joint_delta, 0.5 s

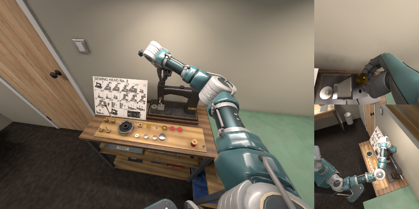R joints 86 36 -70 72 42 -104 83, 681 -281 297, 0 -1 -100, 51 -86 0, 15, tips 9 30 124, 23 64 125, 6 56 123, -10 43 56, -22 42 51. Torso joints 727. Base. Head -21 44. Camera 128 -35 652, 68 -25 -69, -35 -94 0

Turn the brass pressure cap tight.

R501496501498501503499518t506492500i500508500m501515502r500499504l500500503 B500500501
